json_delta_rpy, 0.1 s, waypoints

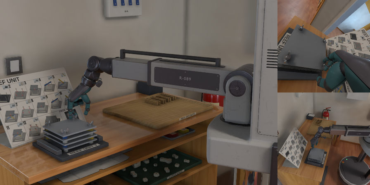R 767 -8 116, -3 -20 -98, 75 64 -15, 40, tips 15 27 122, 23 95 122, 6 68 123, -9 31 78, -19 32 70. Base. Camera -170 1301 627, 43 -87 -25, -90 -44 -1

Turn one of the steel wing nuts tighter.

{"arm": {"position": {"x": -7.1, "y": 23.3, "z": 0.0}, "rotation": {"roll": 6.3, "pitch": 5.9, "yaw": -45.6}, "thumb": {"thumb_x": 0.0, "thumb_y": -0.1, "thumb_z": 0.0}, "index": {"index_x": -0.5, "index_y": 0.2, "index_z": -0.1}, "middle": {"middle_x": 0.2, "middle_y": 0.2, "middle_z": 0.0}, "ring": {"ring_x": 0.6, "ring_y": -0.5, "ring_z": -0.3}, "little": {"little_x": 0.4, "little_y": -0.1, "little_z": -0.1}}, "base": {"forward": -0.1, "left": 0.1, "turn_left": 0.0}}
